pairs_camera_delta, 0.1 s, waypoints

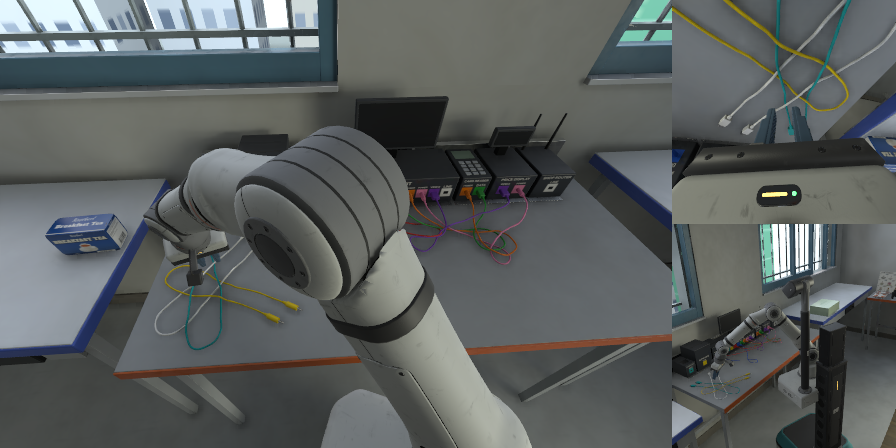R -297 82 673, -14 43 89, -92 28 -28, 22. Base. Head 17 46. Camera 603, 0 -70 -72

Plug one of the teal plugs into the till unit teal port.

position x=-1 y=+16 z=+18 rotation rx=-0.4 ry=+0.4 rz=+0.6 grip=-7 | base forward=-1 left=+0 turn_left=+0.0 | head pan=-0.3 tilt=-0.1
